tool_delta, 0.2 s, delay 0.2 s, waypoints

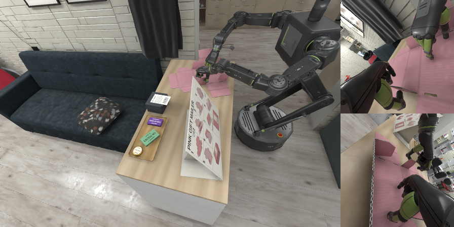R 220 744 1050, -15 99 8, -49 -1 -87, 48, tips 13 3 124, 14 88 126, 6 44 73, -10 41 65, -21 40 58. L 125 712 907, -26 96 10, 62 25 -75, 27, tips 17 -18 106, 16 -76 107, 6 -44 74, -9 -41 66, -21 -39 60. Base. Camera 761, -10 75 65, 99 13 0

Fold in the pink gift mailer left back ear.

R504496518502501499499t501502501i502501500m500500500r501500499l500500500 L499501503498500507495t500495500i500505500m500500500l500500500 B500500500
